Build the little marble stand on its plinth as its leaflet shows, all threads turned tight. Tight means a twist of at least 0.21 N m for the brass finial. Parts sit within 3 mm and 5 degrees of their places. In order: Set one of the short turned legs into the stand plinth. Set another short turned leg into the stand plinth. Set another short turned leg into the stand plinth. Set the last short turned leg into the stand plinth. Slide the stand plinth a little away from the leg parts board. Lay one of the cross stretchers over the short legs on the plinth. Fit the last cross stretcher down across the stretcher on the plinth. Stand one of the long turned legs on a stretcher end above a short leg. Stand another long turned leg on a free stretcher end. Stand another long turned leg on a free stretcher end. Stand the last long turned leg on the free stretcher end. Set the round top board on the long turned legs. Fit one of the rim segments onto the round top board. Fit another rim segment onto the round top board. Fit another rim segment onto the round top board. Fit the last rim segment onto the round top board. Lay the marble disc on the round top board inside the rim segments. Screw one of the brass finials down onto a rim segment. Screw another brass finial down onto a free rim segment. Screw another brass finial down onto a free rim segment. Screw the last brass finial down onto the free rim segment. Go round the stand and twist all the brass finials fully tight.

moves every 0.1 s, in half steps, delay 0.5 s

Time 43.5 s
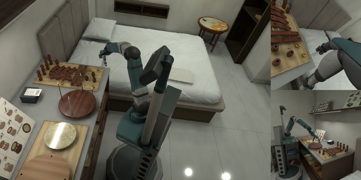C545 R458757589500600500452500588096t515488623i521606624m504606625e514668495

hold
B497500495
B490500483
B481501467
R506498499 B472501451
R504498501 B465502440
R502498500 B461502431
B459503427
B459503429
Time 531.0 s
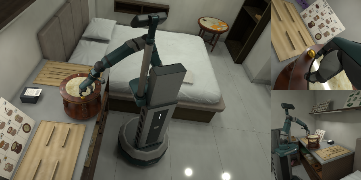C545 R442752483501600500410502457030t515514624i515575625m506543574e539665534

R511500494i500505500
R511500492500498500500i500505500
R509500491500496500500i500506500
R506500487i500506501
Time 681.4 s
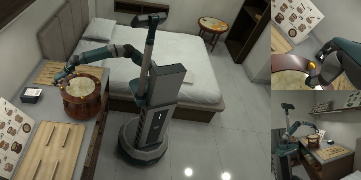C545 R397747495500600496403499478024t516519607i516574607m506543574e511684531

R581514459524454517500
R577516459524454517500
R568516463520460515500
R556516468518466514500
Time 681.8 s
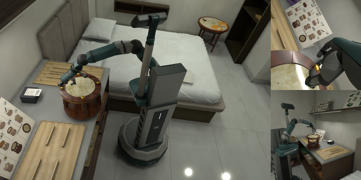C545 R412743487487598511416495447024t516519607i516574607m506543574e524674530

R539510478511478509500
R524506487507486505500
R511504492
hold
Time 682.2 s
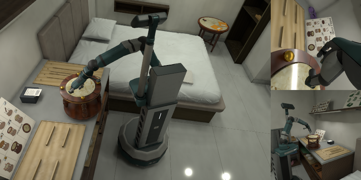C545 R427745480468592521439497421024t516519607i516574607m506543574e535668531

R502498498500500500500
hold
R500500500
R500504500500498502500t500502499i500497499m500500499
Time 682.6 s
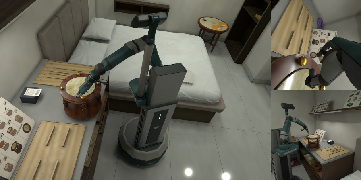C545 R434747476459588523451500413024t516519607i516574607m506543574e538666531

R500508500503496506500t500499500i500500501m500501500
R502514500505490509500t500502500i500498500m500500499
R502520498506486513500t500500501i500501500m500500501
R502526498508486517500t500501500
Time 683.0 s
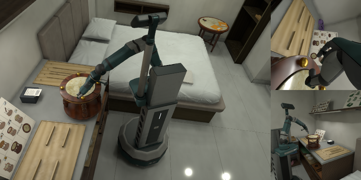C545 R434747476459588523452500412024t516519607i516574607m506543574e538666531

R502530498506486515500
R502530500505492509500
R500526500503496504500
hold
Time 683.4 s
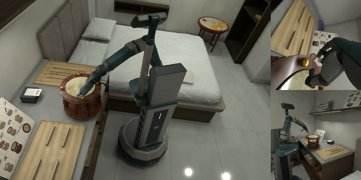C545 R434749476454586523456500410023t516520606i516573608m506544574e538666531

R502504500
hold
Rt501505500i501496501
hold
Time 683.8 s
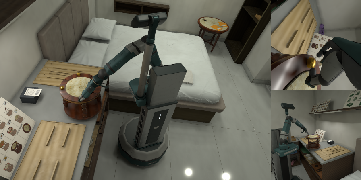C545 R434755475444580522463500407023t516521606i517574607m506543575e537667530

Ri500495500
Rt500498500i500495500
Ri500495500
Ri501495500
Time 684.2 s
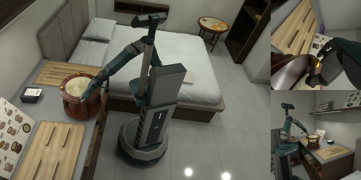C545 R434756475444580522463500407023t516521606i517574607m506543575e537667530

Ri501495500
Ri501495500
Ri501495500
Rt500503499i500498498m500500499
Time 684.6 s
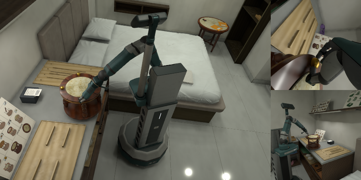C545 R434756475444580522463500407017t517523607i517568608m506543575e537667530

R500500502t501508498i501494496m500500497
Rt501512496i502490494
Rt501512496i502489494m500500497
Rt500512496i502486494m500500497
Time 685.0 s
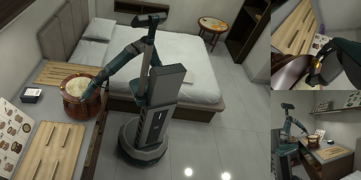C545 R434756475444580522463500407016t517522607i518562608m506543575e537667530

Ri502486493m500500497
Rm500500497
Ri503485492m500500497
R498502500498502498500
R498502500495510491500m500500497
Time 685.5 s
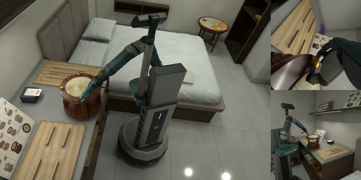C545 R434756476444580522463500407012t517526607i518563608m507543571e537667530

R498502500492516483500
R498502500491518479500t501511494m500500497
R498502500491520479500
R498502500489522479500
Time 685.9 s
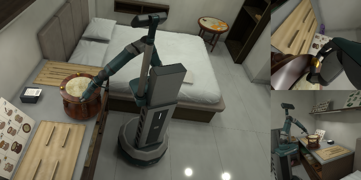C545 R434756476445580522463500407012t517526607i518563608m507543567e537667530

R496502501487524480500i502486493m500501499
R496502503487524482500
R496502503487524482500
R498502502487526482500
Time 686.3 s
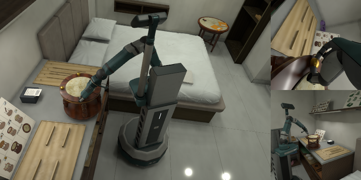C545 R434756475459588522452500412012t516526608i519563608m507544564e536668529

R498502502485528482500
R496502503484530484500
R497504505484530484500t505512493m500501500
R497504505484532484500
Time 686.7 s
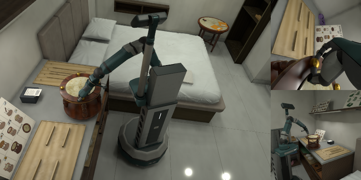C545 R435756475474595519438499422013t514526608i519563608m507544563e534669529

R497504505482532486500
R497502505480532487500
R497502505480532489500
R497504505480532489500
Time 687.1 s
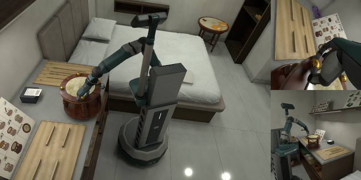C545 R435757475489599512423499436013t514526608i520563608m507545563e532669528

R499504504479532491500
R499504504479532491500
R499504504481528493500t506512493
R499504504489516495500
